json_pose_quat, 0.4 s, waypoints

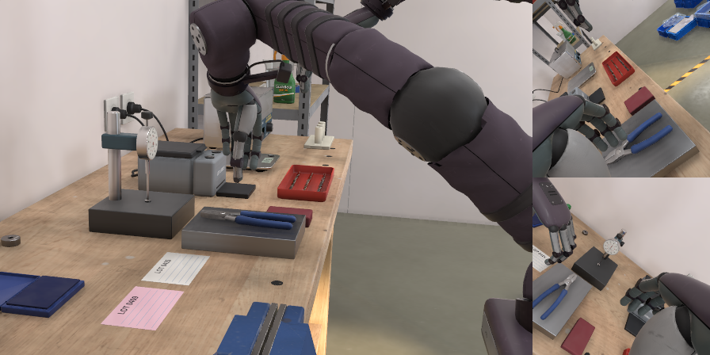R 473 -299 273, 0 0 -100, 100 0 0, 114, tips 15 -24 137, 21 109 141, 4 109 141, -13 110 136, -28 111 118. L 608 -77 159, 0 0 -100, 1 100 0, 70, tips 15 1 139, 21 -84 140, 4 -85 140, -13 -86 136, -27 -88 121. Camera 396 955 409, 16 -96 -24, -98 -18 3
{"right": {"position": [0.473, -0.299, 0.273], "rotation": [0.001, -0.707, -0.707, 0.000], "gripper": 0.114, "thumb": [0.015, -0.024, 0.137], "index": [0.021, 0.109, 0.141], "middle": [0.004, 0.109, 0.141], "ring": [-0.013, 0.110, 0.136], "little": [-0.028, 0.111, 0.118]}, "left": {"position": [0.608, -0.077, 0.159], "rotation": [0.001, 0.007, 1.000, 0.000], "gripper": 0.070, "thumb": [0.015, 0.001, 0.139], "index": [0.021, -0.084, 0.140], "middle": [0.004, -0.085, 0.140], "ring": [-0.013, -0.086, 0.136], "little": [-0.027, -0.088, 0.121]}}

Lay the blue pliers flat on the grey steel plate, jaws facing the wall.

{"done": true}
